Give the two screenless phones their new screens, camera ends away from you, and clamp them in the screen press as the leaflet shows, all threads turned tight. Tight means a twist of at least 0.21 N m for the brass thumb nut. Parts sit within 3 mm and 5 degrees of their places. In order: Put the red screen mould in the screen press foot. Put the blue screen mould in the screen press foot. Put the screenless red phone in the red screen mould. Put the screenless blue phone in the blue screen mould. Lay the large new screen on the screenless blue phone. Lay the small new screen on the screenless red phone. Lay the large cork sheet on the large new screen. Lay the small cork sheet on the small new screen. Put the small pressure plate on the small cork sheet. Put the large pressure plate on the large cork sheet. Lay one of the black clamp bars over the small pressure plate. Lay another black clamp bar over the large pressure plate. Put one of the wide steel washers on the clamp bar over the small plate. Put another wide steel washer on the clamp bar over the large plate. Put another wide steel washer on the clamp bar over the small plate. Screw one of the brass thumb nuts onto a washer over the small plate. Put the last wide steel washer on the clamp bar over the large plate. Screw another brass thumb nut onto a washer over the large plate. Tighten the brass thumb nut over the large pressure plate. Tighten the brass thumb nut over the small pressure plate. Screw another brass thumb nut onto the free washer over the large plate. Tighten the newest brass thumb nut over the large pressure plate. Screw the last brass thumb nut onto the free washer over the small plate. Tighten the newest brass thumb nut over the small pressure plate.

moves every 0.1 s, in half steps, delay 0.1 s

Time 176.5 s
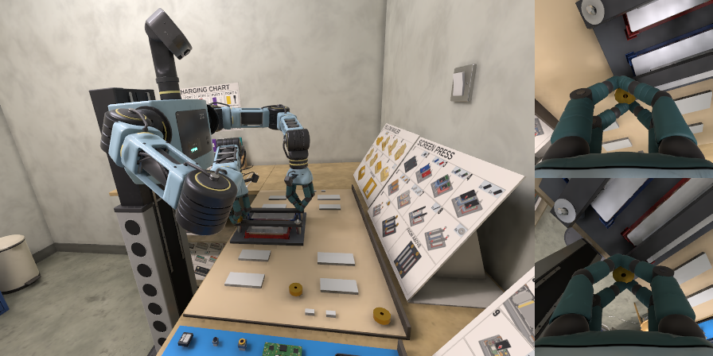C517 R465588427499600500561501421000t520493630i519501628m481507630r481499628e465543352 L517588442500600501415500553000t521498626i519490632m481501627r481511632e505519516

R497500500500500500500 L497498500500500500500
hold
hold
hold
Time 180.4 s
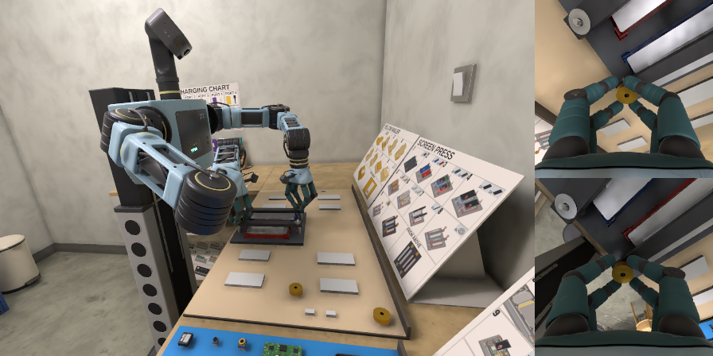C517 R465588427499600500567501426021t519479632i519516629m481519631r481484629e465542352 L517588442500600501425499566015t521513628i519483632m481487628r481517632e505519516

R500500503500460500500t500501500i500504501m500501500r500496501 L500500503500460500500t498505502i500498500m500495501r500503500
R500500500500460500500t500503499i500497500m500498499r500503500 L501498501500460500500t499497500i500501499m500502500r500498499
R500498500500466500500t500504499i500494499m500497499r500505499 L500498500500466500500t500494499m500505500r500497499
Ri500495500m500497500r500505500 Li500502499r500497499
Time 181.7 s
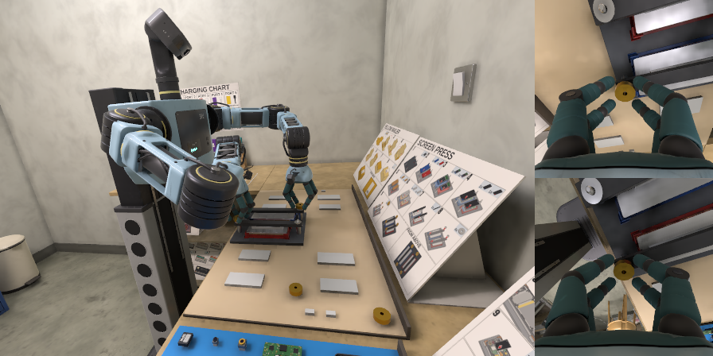C517 R465586427499600500586501449024t519480631i519520631m481520630r481480631e467540352 L517585442500600501409499542023t519519631i519480631m481480631r481519631e505518516

R507470484500494500500t500501500m500500501 L501476516
R517476466501486499500 L505480534
R530486445500480500500 L508482554
R541496425500472500500 L511482574
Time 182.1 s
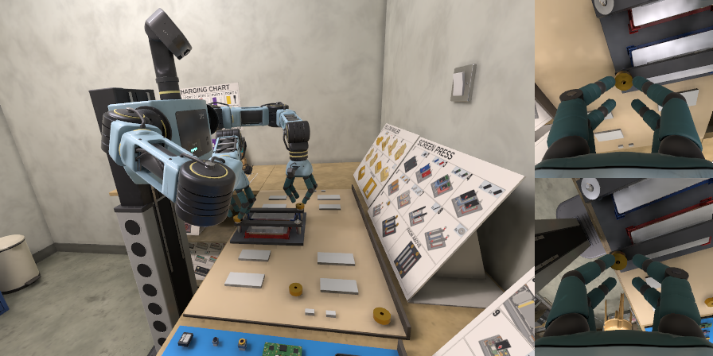C517 R467582424500600500588501453022t519481631i519519631m481520631r481481631e466537350 L517582446500600501409499542021t519519631i519481631m481481631r481519631e504517519

R551504407499466499500 L515482592
R557508396499462499500 L518480603
R560512390499460499500 L519480610
R561516389500458500500 L519480610
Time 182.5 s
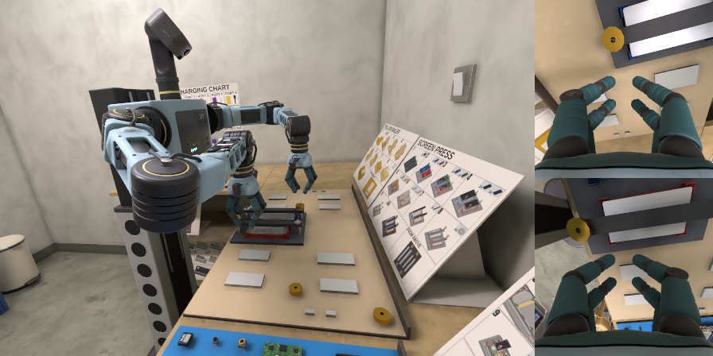C517 R476582408500600500596501471022t519481631i519519631m481520631r481481631e455532337 L520579461500600500409500542021t519519631i519481631m481481631r481519631e500515532

R561520389499458499500e432468454 L521482612
R561522389499458499500 L519482605
R561524389499458499500 L516484593
R561524389499458499500 L512486575
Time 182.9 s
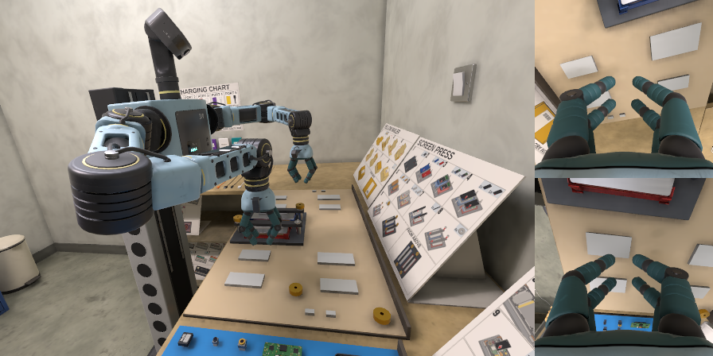C517 R489586386499600501600501499022t519481631i519519631m481520631r481481631e441526327 L524575482500600500409500542021t519519631i519481631m481481631r481519631e490514550

R560524387499458499500 L508488554
R557522393499460499500 L504490535
R551522404499464499500
R541520425499472499500
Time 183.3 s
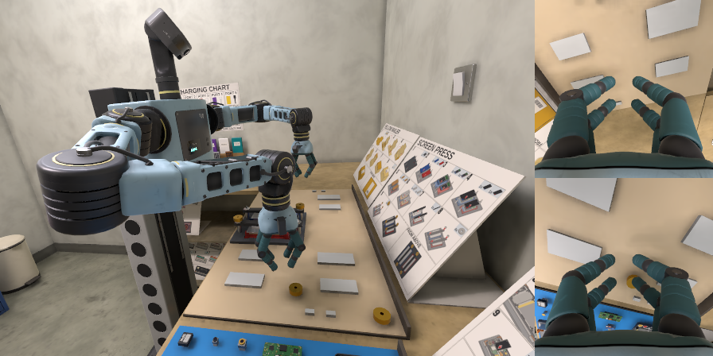C517 R498590370499600501598500520022t519481631i519519631m481520631r481481631e437525325 L525574489499600500409499542021t519519631i519481631m481481631r481519631e486513554

R529516446499480499500
R519510468499486499500
hold
R503502494
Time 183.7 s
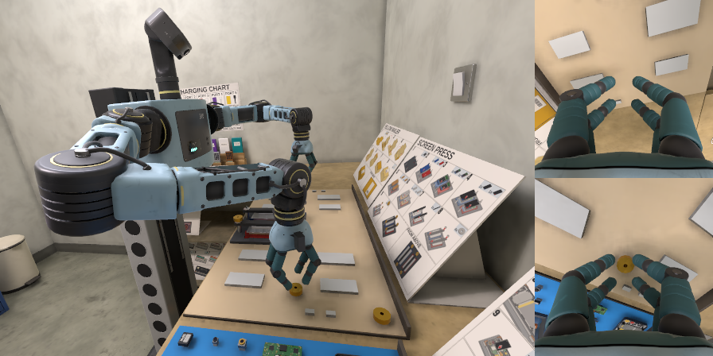C517 R503593360500600500595500531022t519481631i519519631m481520631r481481631e436525325 L526574489499600501409499542021t519519631i519481631m481481631r481519631e486513554

hold
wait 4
R500498503
hold
hold
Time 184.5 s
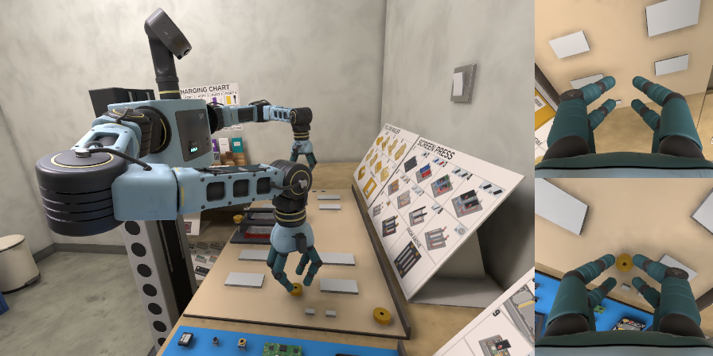C517 R503593360500600500595500532022t519481631i519519631m481520631r481481631e436525325 L526574489499600501409499542021t519519631i519481631m481481631r481519631e486513554

hold
R499506501
R499514501
R499522501
R499526501
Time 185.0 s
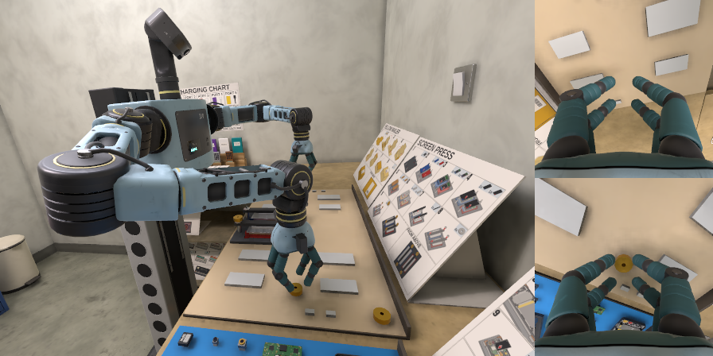C517 R504594360500600500595500532022t519481631i519519631m481520631r481481631e437525325 L526574489499600501409499542021t519519631i519481631m481481631r481519631e486513554

R497526500
R497522500
R499514501
R499508501501500499500
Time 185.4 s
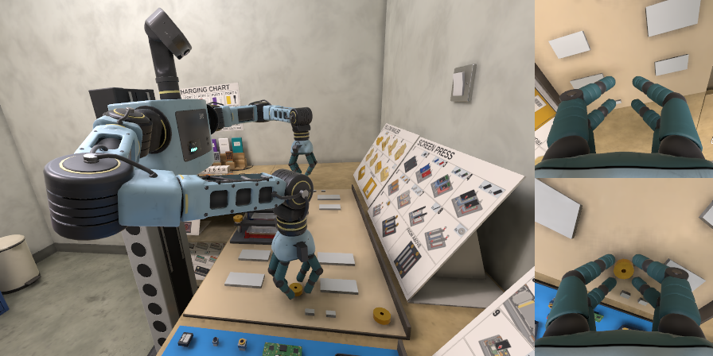C517 R503598360500600500595500532022t519481631i519519631m481520631r481481631e437527326 L526574489499600501409499542021t519519631i519481631m481481631r481519631e486513554

R499504501
hold
hold
hold
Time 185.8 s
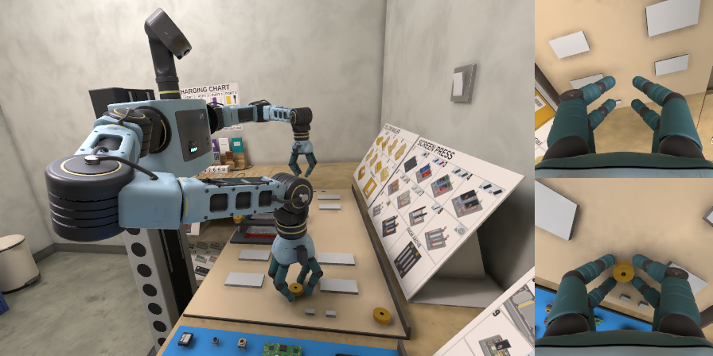C517 R504600360500600501595500532022t519481631i519519631m481520631r481481631e437527326 L526574489499600501409499542021t519519631i519481631m481481631r481519631e486513554

Rt500505500i500496500m500494500r500505500
R499500501
Rt500506500i500495500m500494500
Rt500506500i500495500m500494500r500505500
R497500500t500506500i500496500m500494500r500505500
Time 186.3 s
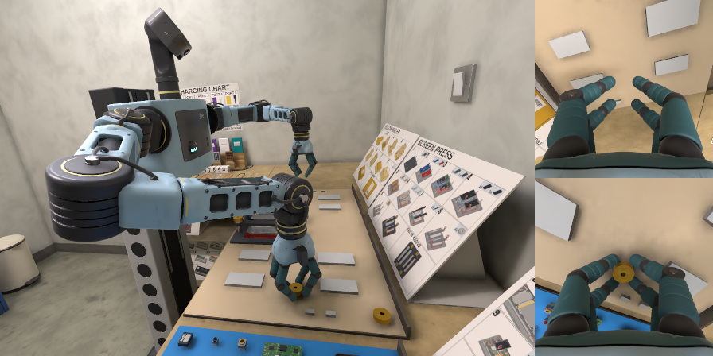C517 R504600361500600501595500532010t519488631i519514631m481513632r481486631e437527326 L526574489499600501409499542021t519519631i519481631m481481631r481519631e486513554

Rt500506500i500495500m500494500r500505500
Rt500506500i500495500m500499499r500499500
R499498501t499502499i500499499m500497498r500502499
R500490500t499504498i500495498m500492497r500507498
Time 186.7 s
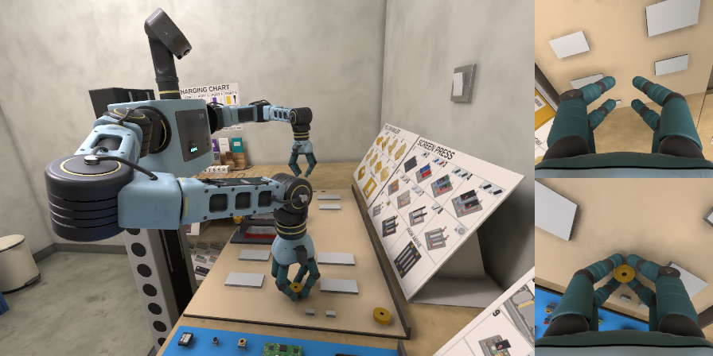C517 R503600360500600501595500532002t519493632i519511631m481512632r481488631e437527326 L526574489499600501409499542021t519519631i519481631m481481631r481519631e486513554

R499478501t499506496i500491495m500487494r500512495
R493468513500496500500t500508496i500488495m500484494r500514495
R487464527500490500500
R480464551500482500500i500491496m500487494r500511495
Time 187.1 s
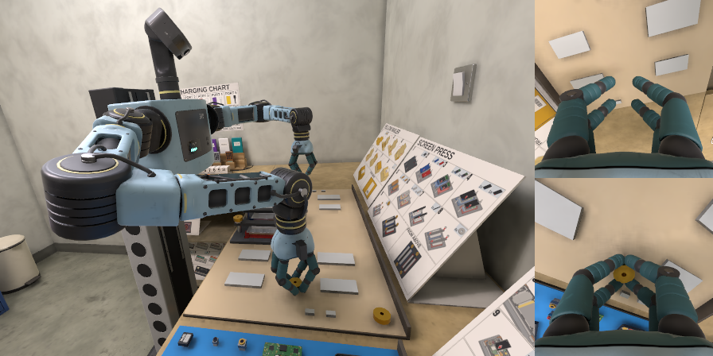C517 R503596362500600501594499533000t519494630i519508630m481508631r481492630e437527325 L526574489499600501409499542021t519519631i519481631m481481631r481519631e486513554

R471466571500476500500e516494504
R464468592500470500500e525496509
R458470606500466500500e537498514
R456472614500462500500
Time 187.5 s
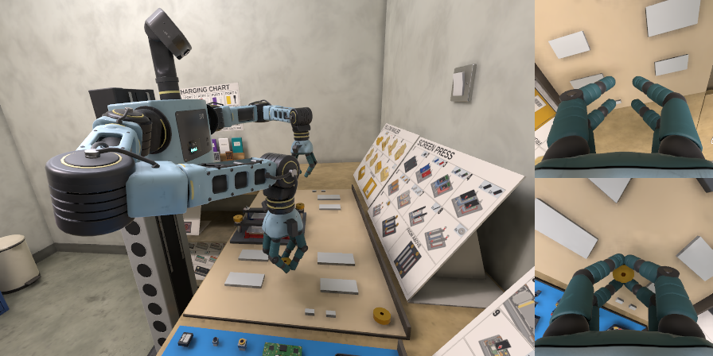C517 R498590376501600500587499549000t520494630i519508630m481507631r481492630e440525326 L526574489499600501409499542021t519519631i519481631m481481631r481519631e486513554

R454474619500462500500
R454478619501460501500
R454480619501462501500
R454482619501460501500
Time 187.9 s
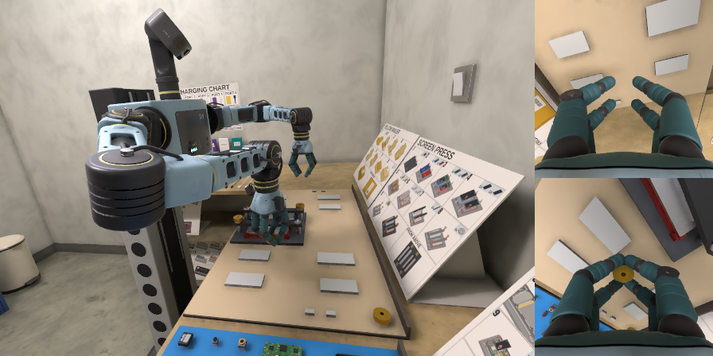C517 R491587394501600500575499566000t520494630i519508630m481507630r481492630e447527330 L526574489499600501409499542021t519519631i519481631m481481631r481519631e486513554

R454482619500462500500
R454484616500462500500
R454486616501462501500e579510580
R454488616501460501500
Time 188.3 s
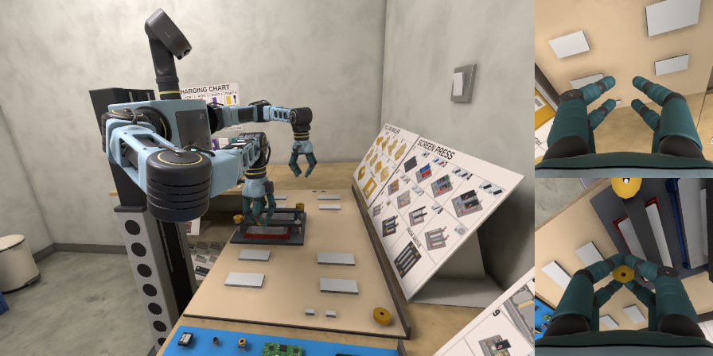C517 R482584417500600500556500583000t520494630i519508630m481507630r481492630e463531343 L526574489499600501409499542021t519519631i519481631m481481631r481519631e486513554

R454492616501460501500
R456494617503460500500
R454498616503462500500
R458500603501466499500
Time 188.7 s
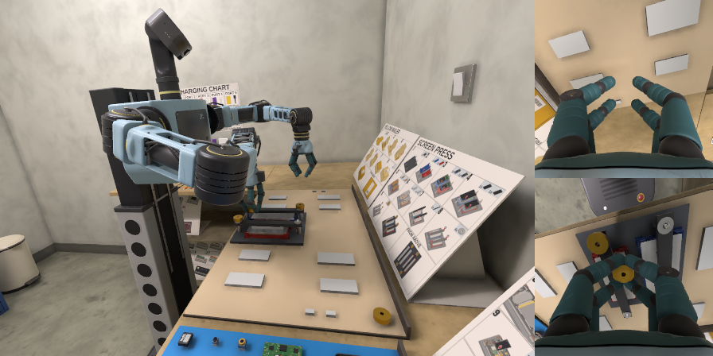C517 R475583437500600500535500594000t520494630i519508630m481507630r481492630e475532361 L526574489499600501409499542021t519519631i519481631m481481631r481519631e486513554

R463502587500472500500
R473502564501478501500
R481502544503484500500
R489502523
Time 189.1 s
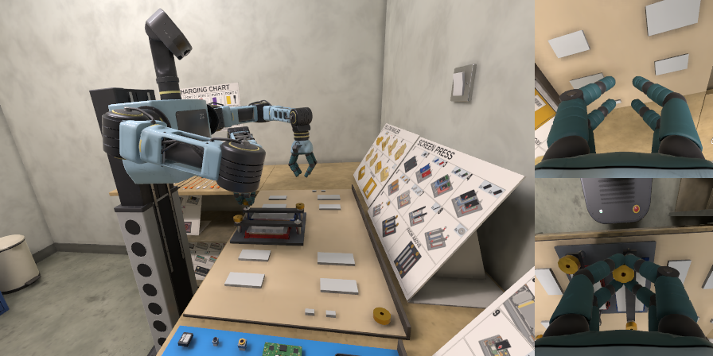C517 R470583449500600499522501598000t520494630i519508630m481507630r481492630e479533373 L526574490499600501409499542021t519519631i519481631m481481631r481519631e486513554

hold
hold
R499498499
hold
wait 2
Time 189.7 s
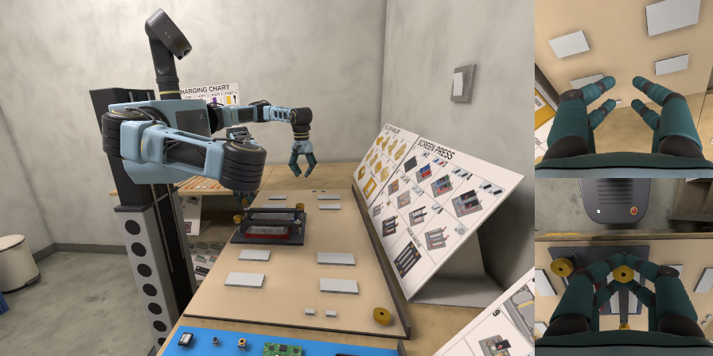C517 R470583452500600501519499598000t520494630i519508630m481507630r481492630e480534376 L526574490499600501409499542021t519519631i519481631m481481631r481519631e486513554

hold
R499500496
hold
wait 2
R497502497
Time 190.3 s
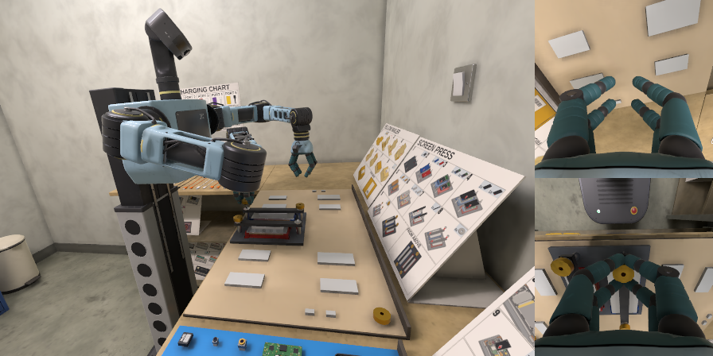C517 R470583451500600501519499598000t520494630i519508630m481507630r481492630e480534375 L526574490499600501409499542021t519519631i519481631m481481631r481519631e486513554

R497506497
R497508500
R497510500
R499510499
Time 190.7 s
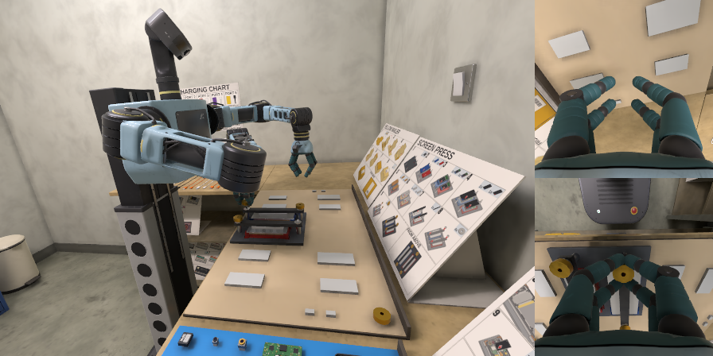C517 R470585451500600501519499598000t520494630i519508630m481507630r481492630e479534375 L526574490499600501409499542021t519519631i519481631m481481631r481519631e486513554

R499510499
R499508499
R497506497
R497504497
